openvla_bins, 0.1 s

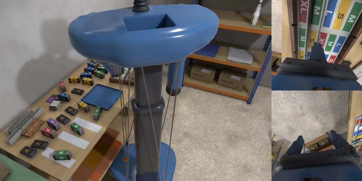R 304 -196 1638, 8 53 84, -74 -54 41, 94. L -52 -192 1780, 4 77 64, -96 -15 24, 2. Base. Camera 1040, -3 -77 -63

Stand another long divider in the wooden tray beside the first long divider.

128 128 128 128 128 128 255 128 131 131 128 128 128 0 128 128 128
